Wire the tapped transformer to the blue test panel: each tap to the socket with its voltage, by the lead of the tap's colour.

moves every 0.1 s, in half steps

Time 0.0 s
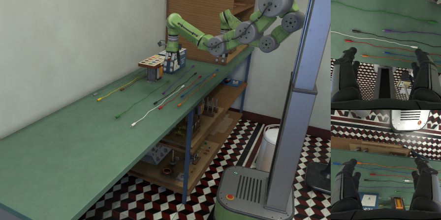C526 R593641729500600500467500406126t518426647i518574647m482574647r482426647e650605683 L513642678500600500533500594126t518574647i518426647m482426647r482574647e570597630

R501498498 L501498498
B504502498
B513506492
B526511483
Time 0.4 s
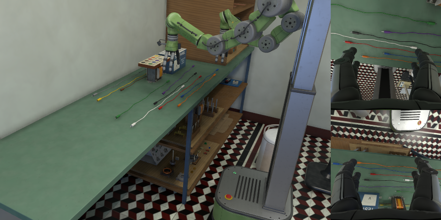C526 R592641729499600500466500406126t518426647i518574647m482574647r482426647e648605683 L511641680500600500534500594126t518574647i518426647m482426647r482574647e568596630

B538516476
R490502498 L490506498 B545519472
B548520471
B546519472
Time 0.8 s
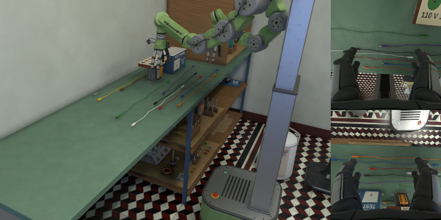C526 R578642733500600500458500409126t518426647i518574647m482574647r482426647e633605682 L493642690500600500542500591126t518574647i518426647m482426647r482574647e549596636

B540516475
B529512481
B516507489
hold
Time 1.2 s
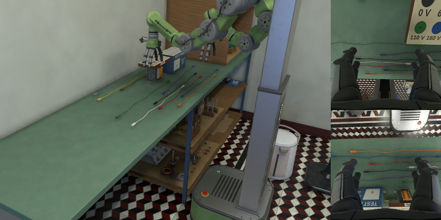C526 R572642736500600500454500411126t518426647i518574647m482574647r482426647e623605682 L485642697501600500546500589126t518574647i518426647m482426647r482574647e536597640

hold
hold
hold
hold
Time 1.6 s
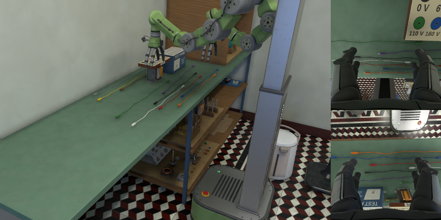C526 R574641735499600500454500411126t518426647i518574647m482574647r482426647e623605682 L487641697500600500546500589126t518574647i518426647m482426647r482574647e536597641

hold
hold
hold
hold
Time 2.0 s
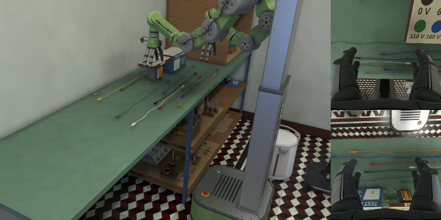C526 R572641736500600500454500411126t518426647i518574647m482574647r482426647e622605682 L486642697500600500546500589126t518574647i518426647m482426647r482574647e536596641

hold
R457482494512486488500t500503500i500498500m500498500r500502500 L485486456497484512500t500497500i500503500m500503500r500497500
R408464490525474474500t500508500i500492500m500492500r500508500 L466476413495468522500t500492500i500509500m500509500r500491500
R382452485533466469500t500512500i500488500m500488500r500512500 L456472391492462527500t500488500i500512500m500512500r500488500
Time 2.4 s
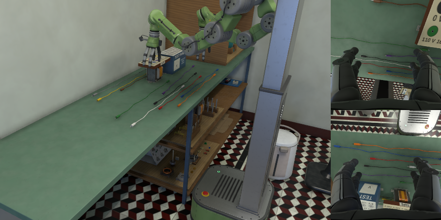C526 R562637735511599511466515407121t518431647i518569647m482569647r482431647e617601686 L482638686490599497533506594121t518569647i518432647m482432647r482568647e538600636

R385452482533466471500t500511500i500489500m500489500r500511500e415438524 L455472388492462527500t500489500i500511500m500511500r500489500e510518474
R392454483533466471500t500508499i500490499m500490499r500511499 L459472390491460529500t500492500i500511500m500511500r500489500
R402458485530464472500t500506500i500489500m500489500r500511500 L463472392491460529500t500494500i500511500m500511500r500489500
R423464486527462473500t500505500i500489500m500489500r500511500 L465478392491460529500t500495500i500511500m500511500r500489500
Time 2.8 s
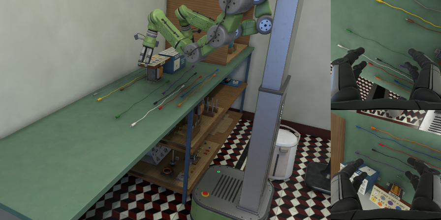C526 R540628733526589537496540408096t518442647i518555647m482555647r482445647e599589690 L472633664473595487503514599096t518558647i518446647m482446647r482554647e542605627

R444470488523460473500t500505500i500488500m500488500r500512500 L465480392492458527500t500495500i500511500m500511500r500489500
R460478491521458472500t500507500i500489500m500489500r500511500 L470488390494458528500t500493500i500511500m500511500r500489500
R470482493519458471500t500508500i500489500m500489500r500511500 L470494390494458528500t500492500i500511500m500511500r500489500
R473482492519456471500t500509500i500488500m500488500r500512500 L470498390494456528500t500491500i500512500m500512500r500488500
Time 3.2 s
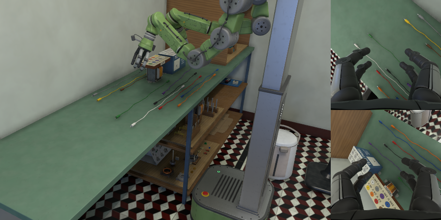C526 R531623732529576558532550419075t518451647i518542647m482542647r482458647e590585687 L465631641461588474471515595075t518549647i518458647m482458647r482542647e545610618

R475482491519456471500t500509500i500488500m500488500r500512500 L471498393496456529500t500491500i500512500m500512500r500488500
R475484491517456471500t500509500i500488500m500488500r500512500 L473498394496458529500t500491500i500512500m500512500r500488500
R475484491517458471500t500508500i500488500m500488500r500512500 L476500397495460526500t500492500i500512500m500512500r500488500
R474484490517460472500t500511500i500488500m500488500r500512500 L476498406496466524500t500490500i500512500m500512500r500488500
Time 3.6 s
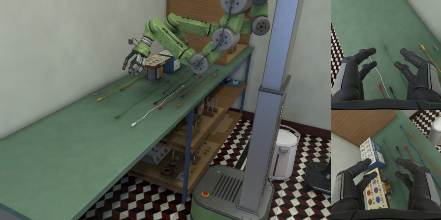C526 R525619731523561575565548441051t518461647i518528647m482528647r482472647e588585683 L458631619454579460442508581051t518539647i518472647m482472647r482528647e548614612

R475484491515464476500t500512500i500489500m500489500r500511500 L480500421496474518500t500488500i500511500m500511500r500489500
R485490495510478487500t500512500i500494500m500494500r500506500 L488500453498486510500t500488500i500506500m500506500r500494500
R496496498504492495500t500512500i500496500m500496500r500504500 Lt500487500i500504500m500504500r500496500
Rt500504499i500492498m500492498r500508498 L503496499t500495499i500508498m500508498r500492498
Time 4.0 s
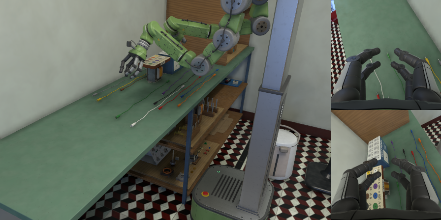C526 R522618730518555582576545453028t518476647i518520647m482520647r482480647e588586681 L456631610453576455435505576028t518524647i518480647m482480647r482520647e548615609

Rt500517494i500473489m500473489r500527489 Lt500483494i500526489m500526489r500474489
Rt500504500i500500499m500500499r500499500 Lt500496500i500500499m500500499r500500499
Rt500510497i500491496m500491496r500509496 Lt500490498i500509497m500509497r500491497
R504498500t500496503i500515505m500512504r500487504 Lt500504503i500486506m500488505r500512505
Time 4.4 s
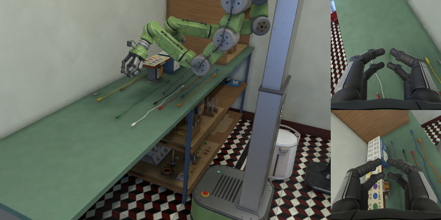C526 R522618730518555582576545453008t518485644i518509643m482509643r482491643e588586681 L456630611453576455435505576008t518515645i518491643m482490643r482510643e548615609

Rm500509503 Li500491503
R504498500 Lr500510503
Lm500495501
Lr500502500
hold
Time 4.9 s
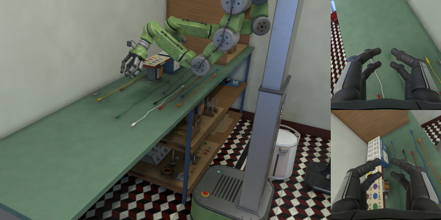C526 R522617730518555581576545453022t518481647i518519646m482519646r482481646e588586681 L456630611453576455435505576021t518519647i518481646m482481647r482519647e548615609

R502502501e500502500 L504500500e497508503
R502512501e500512500 L504510500e497518503
R504526500e500528500 L502526501e497530503
R503540499e500538500 L502540501e499538502
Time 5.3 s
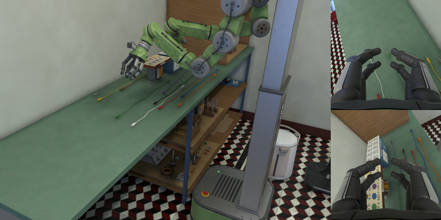C526 R523620730518555581576545453022t518481647i518519646m482519646r482481646e588588681 L456633611453576455435505576021t518519647i518481646m482481647r482519647e548619609

R502552501e500546500 L502552501e503544499
R502548501e500546500 L503548499e503542499
R502542501e500542500 L503542499e500540500
R503538499e500540500 L503538499e499540502
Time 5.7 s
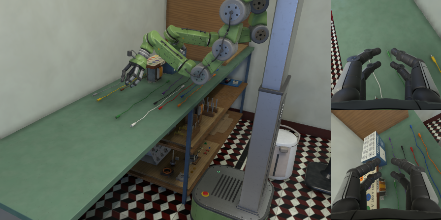C526 R522631730518555582576545453022t518481647i518519646m482519646r482481646e588597681 L456643611453576455435506576021t518519647i518481646m482481647r482519647e549628608

R503540499e500542500 L503538499e497542501
R503538499e500542500 L502538501e497542501
R502540501e500542500 L502540501e499540502
R502538501e500540500 L502540501e499540502
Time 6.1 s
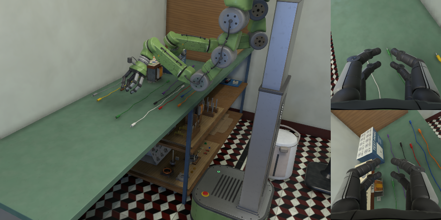C526 R522639730518555582576545453022t518481647i518519646m482519646r482481646e588606681 L456652611453576455435505576021t518519647i518481646m482481647r482519647e549636609

R502538501e500540500 L503538499e497540501
R503538499e500540500 L503536499e497540501
R503536499e500540500 L502534501e497540501
R503526499e500534500 L502526501e494536504
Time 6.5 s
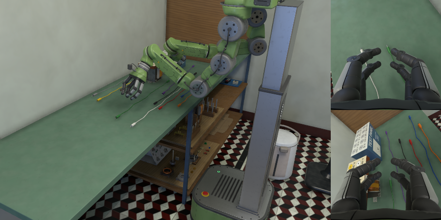C526 R522647730518555582576545453022t518481647i518519646m482519646r482481646e588615681 L456660611453576455435505576021t518519647i518481646m482481647r482519647e549645609

R502512501
hold
hold
hold
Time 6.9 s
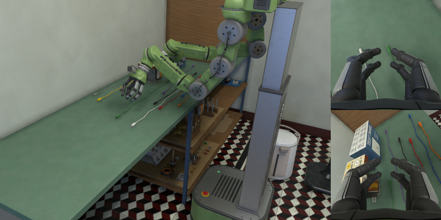C526 R522649730518555581576545453022t518481647i518519646m482519646r482481646e588617681 L456662611453576455435505576021t518519647i518481646m482481647r482519647e548647609

hold
R496520498500488485500 L479500482490490507500
R489542495501478468500 L456500465481480513500
R479554497505476459500 L445502460477476516500
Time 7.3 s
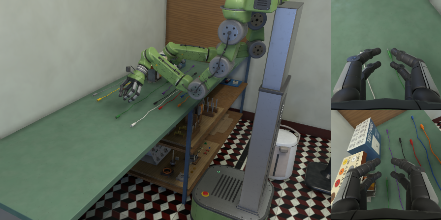C526 R521653729518553583584536459022t518481647i518519646m482519646r482481646e587618681 L452662607454571447430507571021t518519647i518481646m482481647r482519647e545647610

R469554501510476458500 L444504460478476519500
R460554506515478461500 L445508460480476520500
R455554508517478462500e444526493 L447510461482476521500e477488507
R454552510517480466500 L449514462482478521500
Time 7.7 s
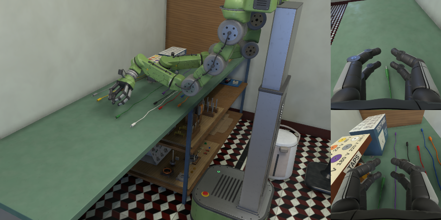C526 R513664731519539590596512475022t518481647i518519646m482519646r482481646e577621679 L440663598456556430418506557021t518519647i518481646m482481647r482519647e537643612

R458548510516482470500 L454516466486480518500
R475528507510488483500e469516497 L471508481492488512500e472480505
L491502491
hold
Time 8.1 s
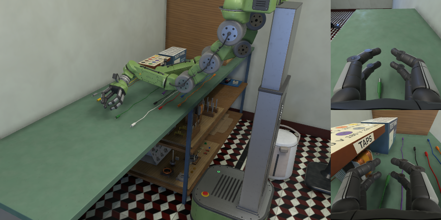C526 R507671732516529594599499483022t518481647i518519646m482519646r482481646e569624679 L433666593459548422412503548021t518519647i518481646m482481647r482519647e531640613

R504496500
hold
hold
hold
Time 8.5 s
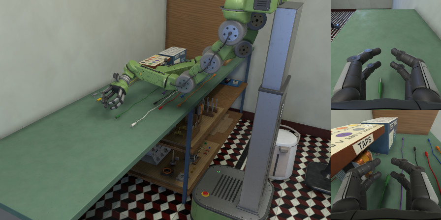C526 R507670732516529594599500484022t518481647i518519646m482519646r482481646e569624679 L433665593459548422412503548021t518519647i518481646m482481647r482519647e531640613

hold
R504500502
R504500502
hold
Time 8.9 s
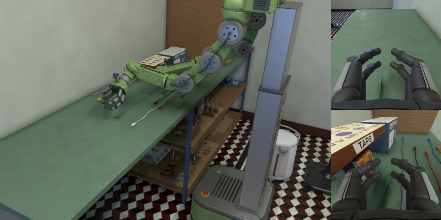C526 R507671732516529594599500484022t518481647i518519646m482519646r482481646e569624679 L433665593459548423412503548021t518519647i518481646m482481647r482519647e531640613

hold
R504520502e493512501 Le497496501
R505538504500502500500e488520501 Le498496499
R505544504e482514501
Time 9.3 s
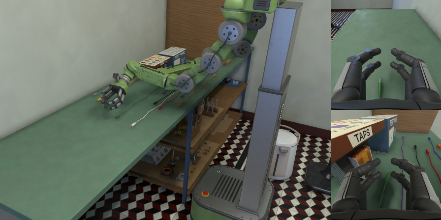C526 R507675733516529594599500483022t518481647i518519646m482519646r482481646e568627679 L433665593459548423412502548021t518519647i518481646m482481647r482519647e531640613

R503538503e482508501 Le497500501
R504532502
R504522502
hold
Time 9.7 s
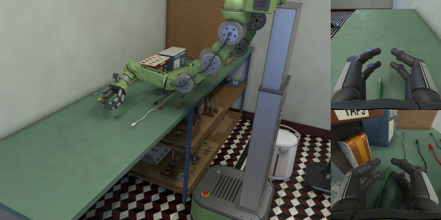C526 R507682733517529594598500483022t518481647i518519646m482519646r482481646e566628679 L433665593459548423412503548021t518519647i518481646m482481647r482519647e531640613

R504502502
hold
R504502500498502499500
hold
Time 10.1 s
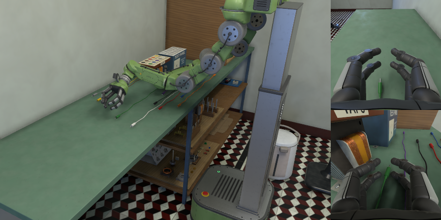C526 R507682733517529594598500482022t518481647i518519646m482519646r482481646e565628679 L433665593459548423412503548021t518519647i518481646m482481647r482519647e531640613

hold
R505504502500500500500
R505506502t500503500i500498500m500498500r500502500
Rt500505500i500496500m500495500r500504500
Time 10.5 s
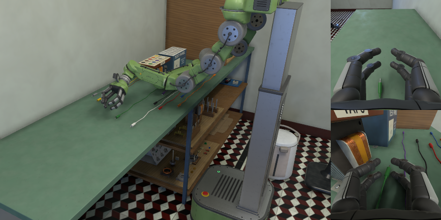C526 R507682733517529594598500482021t518482647i518519646m482519646r482481646e565628679 L433665593459548423412503548021t518519647i518481646m482481647r482519647e531640613

Rt500505500
Rt500505500i500496500r500505500
Rt500505500i500496500m500494500r500506500
Rt500505500i500496500
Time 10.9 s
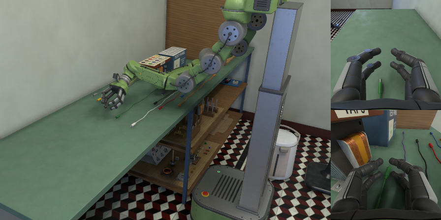C526 R507682733517529594598500482010t518488647i518514646m482519647r482483647e565627679 L433665593459548423412503548021t518519647i518481646m482481647r482519647e531640613

Rt500505500i500496500m500493499r500507499
Rt500505500i500496500m500492499r500507499
Rt500505500i500496500m500492499r500507499
Ri500495500m500492499r500506499
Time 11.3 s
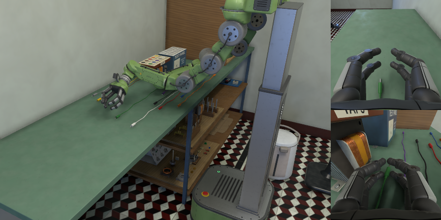C526 R507682733517529594598500482000t518494647i518510646m482517648r482488647e565627679 L433665593459548423412503548021t518519647i518481646m482481647r482519647e531640613

Rt500496500i500499500r500502499
Rm500491498
Ri500501500m500490498r500501500
Rm500489497r500502500
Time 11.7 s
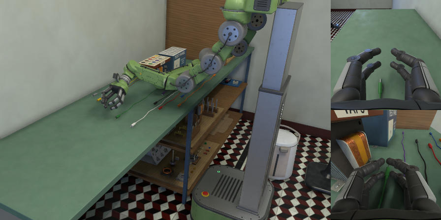C526 R507682733518529594598500482002t518491647i518509647m482516648r482489647e564627679 L433665593459548423412503548021t518519647i518481646m482481647r482519647e531640613

R502504505m500488496
R503492503498500504500m500487496
R503478503497502507500m500486495
R503468499494508515500
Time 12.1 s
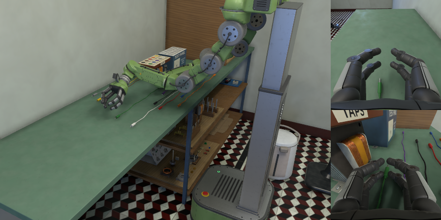C526 R507680733517531594598501481003t518490647i518509647m482511647r482487648e566628679 L433666593459548422412503548021t518519647i518481646m482481647r482519647e531640613

R502468495491512520500m500489496r500506498
R501474492489514526500m500490496r500507497
R500478491487516529500r500509496
R500482491487518529500r500510496
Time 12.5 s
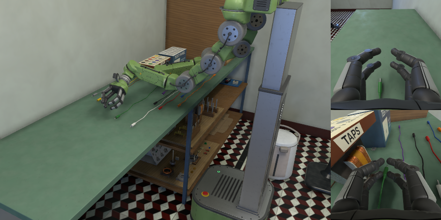C526 R507675732520541589594516471003t518490647i518510647m482509647r482486648e568627680 L433665593459548423412503548021t518519647i518481646m482481647r482519647e531640613

R500482491487518529500r500511496 L505500504499498502500
R501482492487518529500m500492496r500511496 L523508517494494508500
R501482492484518530500r500512495 L544518528491492516500
R501482492484518530500r500513495 L551524538486492516500
